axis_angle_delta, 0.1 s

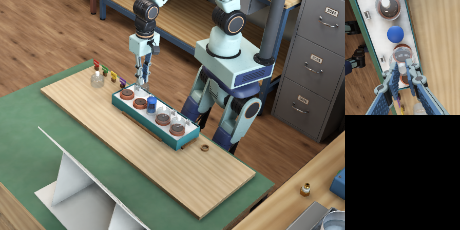R 456 61 193, 0 0 -100, 97 24 0, 15. Base. Camera 1220 1326 1230, -46 -63 -63, -84 53 9

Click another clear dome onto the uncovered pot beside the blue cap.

position: 0.0 -0.4 -2.7; rotation: -0.62 -0.78 0.08 0.4; gripper: 0.0
base: 0.0 0.0 0.0
